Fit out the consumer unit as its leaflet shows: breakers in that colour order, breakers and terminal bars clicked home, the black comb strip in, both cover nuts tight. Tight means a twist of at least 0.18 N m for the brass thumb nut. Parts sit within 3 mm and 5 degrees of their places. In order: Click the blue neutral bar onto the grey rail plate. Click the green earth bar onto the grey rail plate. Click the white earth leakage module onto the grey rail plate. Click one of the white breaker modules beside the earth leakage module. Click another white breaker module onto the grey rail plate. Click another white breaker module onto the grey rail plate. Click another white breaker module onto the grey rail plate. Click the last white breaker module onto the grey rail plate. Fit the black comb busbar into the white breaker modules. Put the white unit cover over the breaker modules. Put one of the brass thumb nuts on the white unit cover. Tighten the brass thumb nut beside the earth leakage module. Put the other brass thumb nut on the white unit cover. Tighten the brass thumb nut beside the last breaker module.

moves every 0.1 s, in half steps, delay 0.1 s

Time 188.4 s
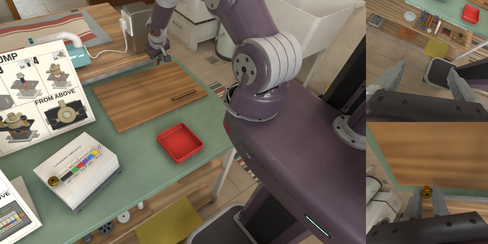C549 R479650475495591542425524438024e505546412 L547616233456577546568495573094e580505225

R477488462515472485500
R468484452521462478500
R462480441526452472500e483500433
R457480433526446468500e481496433
R457480429523444464500
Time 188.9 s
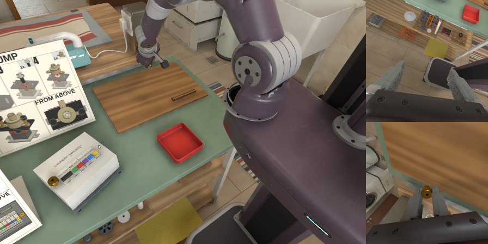C549 R471647463495583556454548425024e502545397 L547616233456577546568495573094e580505225

R458480425519442463500
R460482423513440461500
R464484422505440460500
R466484420499440460500
R468486418497438462500
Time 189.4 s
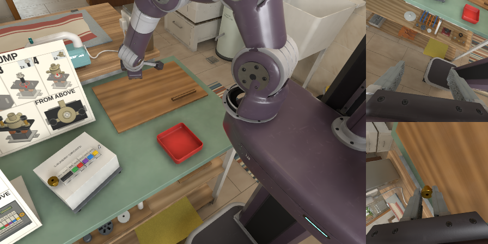C549 R459642442489576564518565426024e497541382 L547616233456577546568495573094e580506226

R470486420495438462500
R474486420493438462500
R476488418491438463500
R478490419487438465500e487478487 Le495496486
R482490423482440467500
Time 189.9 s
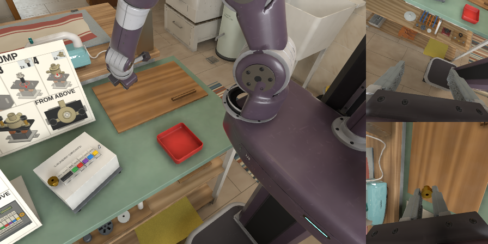C549 R451639420483583553575546453024e492531374 L547616233456577546568495573094e580506226

R485490431480450473500
R490494443480458479500
R493494454483466483500
R495496462485472485500
R496496466485474487500
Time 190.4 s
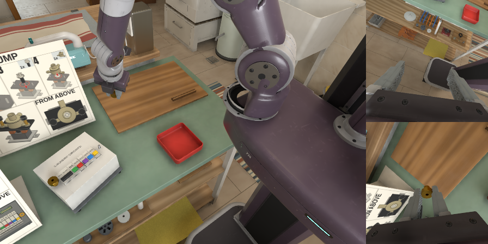C549 R447637402485593533597520488024e486522371 L547616233456577546568495573094e580505224

R498496468487476489500
R498494470487478489500
R498494468485478489500
R497496464485474489500
R497494458483470487500
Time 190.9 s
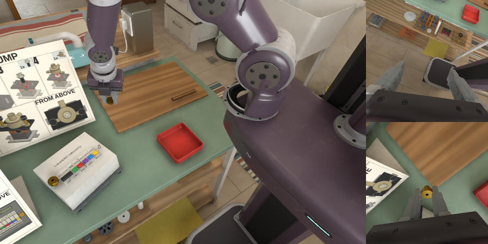C549 R446636393490598518599508508024e482518371 L547616233456577546568495573094e580505224

R496490446477462484500
R493488430471454482500
R490486417467448482500
R489488409465442481500
R487498401466440480500
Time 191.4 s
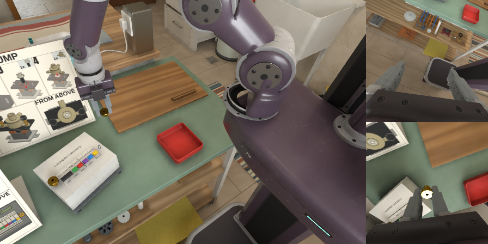C549 R444634377504600497589498545024e479519368 L547616233456577546568495573094e580505224

R487512401471442484500
R491534432481460491500
R498548470490480497500
R501534492
R502510500498498502500
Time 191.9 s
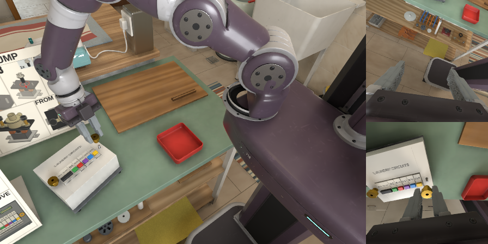C549 R441640357522596482562500578024e472530361 L547616233456577546568495573094e580505224

hold
R502498500
hold
hold
hold
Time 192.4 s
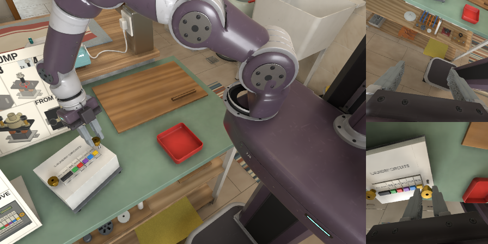C549 R441642356521596482561501579024e471532361 L547616233456577546568495573094e580505224

R502498502
hold
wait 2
R504502504502500502500 Le503504510
R506506506504500504500
R506506504
